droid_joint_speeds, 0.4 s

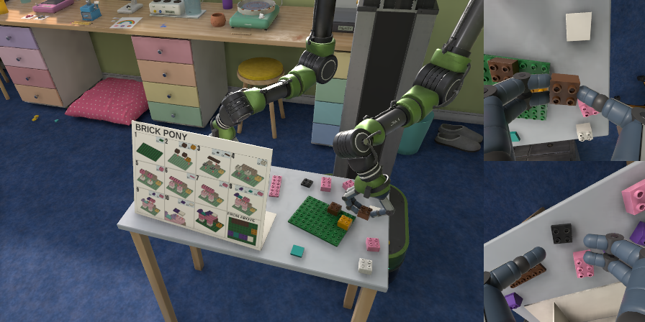R joints 34 -6 99 -39 -84 -102, 341 -482 47, 1 0 -100, 37 93 0, 43, tips 0 -30 130, 12 30 131, -12 30 131. L joints -37 17 71 -38 -102 -73, 490 -9 48, -1 0 -100, 29 96 0, 27, tips 0 22 129, 12 -22 130, -12 -22 130. Torso joints 643. Base. Camera 1244 -96 848, -72 -26 -65, -30 95 -5

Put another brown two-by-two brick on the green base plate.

[0.00, 0.00, 0.00, 0.00, 0.00, 0.00, 0.66, 0.000, 0.000, 0.000, 0.000, 0.000, 0.000, 0.000, 0.000, 0.000, -0.21, -0.11, 0.26, -0.04, 0.43, -0.77, 0.90, 0.000, 0.000, 0.000, 0.000, 0.000, 0.000, 0.000, 0.000, 0.000, 0.000, 0.000, 0.000, 0.000]
